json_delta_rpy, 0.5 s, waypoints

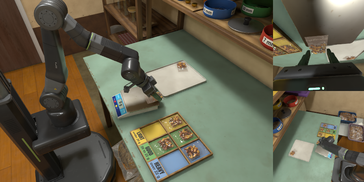R 532 -233 70, 55 -10 -83, 17 99 0, 57. Base. Camera 161 -865 781, 28 68 -68, 90 -42 -5

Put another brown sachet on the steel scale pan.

{"arm": {"position": {"x": -84.5, "y": 43.3, "z": 2.1}, "rotation": {"roll": 0.4, "pitch": 0.6, "yaw": 9.6}, "grip": 0.49}, "base": {"forward": 0.0, "left": 0.1, "turn_left": 0.0}}
